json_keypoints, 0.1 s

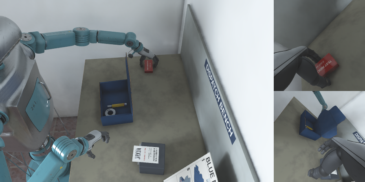R 446 -222 145, 17 -1 -99, 52 85 8, 67, tips 15 5 124, 21 88 125, 4 88 126. L 681 407 19, 0 0 -100, -100 0 0, 68, tips 15 -5 125, 21 -89 126, 4 -89 126. Base. Camera 634 -677 1046, -2 65 -76, 100 -1 -3
{"right": {"points": [426.0, -221.6, 262.9, 423.5, -259.5, 141.0, 468.7, -185.2, 148.3], "thumb": [15.5, 5.4, 124.4], "index": [21.2, 87.7, 125.5], "middle": [3.7, 87.7, 125.7]}, "left": {"points": [680.4, 407.0, 138.5, 636.5, 407.4, 18.5, 724.7, 407.3, 18.5], "thumb": [15.1, -5.3, 124.6], "index": [21.3, -88.6, 125.5], "middle": [4.2, -88.5, 125.6]}, "base": [0.0, 0.0, 0.000]}

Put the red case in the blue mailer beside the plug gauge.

{"right": {"points": [426.0, -221.6, 263.0, 423.6, -259.5, 141.1, 468.7, -185.3, 148.3], "thumb": [15.5, 5.0, 125.0], "index": [21.0, 87.5, 125.5], "middle": [3.7, 87.9, 125.7]}, "left": {"points": [680.7, 406.9, 138.3, 638.2, 407.3, 18.2, 723.5, 407.1, 18.3], "thumb": [15.1, -7.3, 124.6], "index": [21.3, -86.6, 125.5], "middle": [4.2, -85.5, 125.6]}, "base": [0.1, 0.2, 0.000]}
